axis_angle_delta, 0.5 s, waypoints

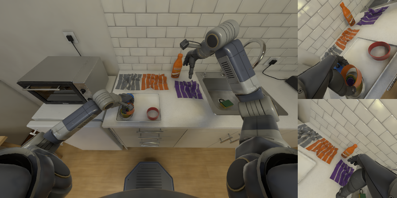R 577 -215 1210, 0 0 -100, 100 0 0, 96, tips 15 -12 123, 21 106 124, 4 106 125, -13 107 122, -28 104 102. L 463 131 1008, 0 0 -100, -94 35 0, 67, tips 15 -5 124, 24 -87 125, 7 -87 125, -10 -42 56, -22 -41 51. Base. Head 0 52. Camera 110 0 1540, 62 0 -78, 0 -100 0

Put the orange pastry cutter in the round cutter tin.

right position: 0.0 -0.1 0.0
left position: 0.4 3.1 -1.4; rotation: -0.21 -0.09 0.97 0.9; gripper: 5.2; thumb: 0.1 -1.0 0.0; index: -0.1 0.6 0.0; middle: 0.0 0.5 0.0; ring: 0.0 0.0 0.1; little: 0.1 0.1 0.1
base: 0.0 0.0 0.0
